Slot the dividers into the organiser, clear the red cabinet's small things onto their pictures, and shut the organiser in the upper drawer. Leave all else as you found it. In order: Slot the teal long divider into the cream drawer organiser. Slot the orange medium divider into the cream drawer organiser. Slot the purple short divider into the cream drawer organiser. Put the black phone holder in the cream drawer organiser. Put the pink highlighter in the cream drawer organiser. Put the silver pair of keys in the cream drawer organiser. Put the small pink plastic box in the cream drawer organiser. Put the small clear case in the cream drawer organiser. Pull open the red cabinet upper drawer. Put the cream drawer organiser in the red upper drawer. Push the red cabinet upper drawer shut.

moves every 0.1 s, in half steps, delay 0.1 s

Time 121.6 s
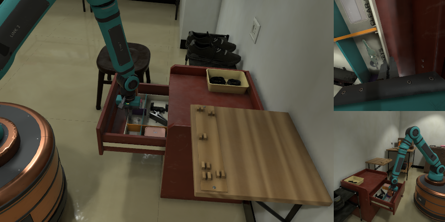C539 R465724508500600501400500502004

hold
hold
R500488498
R500470498
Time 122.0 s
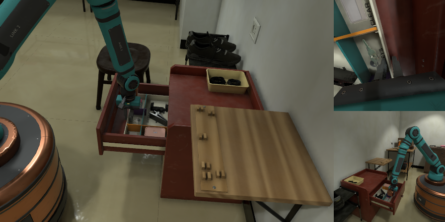C539 R465724508500600500400500502017

R500444498
R500416500
R500392500
R500378500
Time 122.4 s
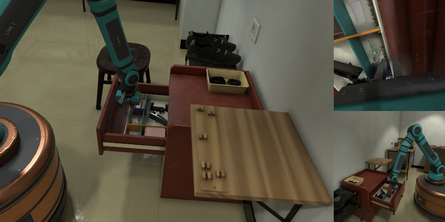C539 R465717508500600500400500502017

R500372500
R500372500
R486378500500500498500
R464392501498500494500
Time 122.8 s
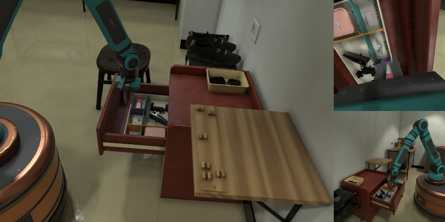C539 R465697508500600501400500502017

R434418501498500488500
R408452502498500482500
R390478503499500478500
R382494505499500476500
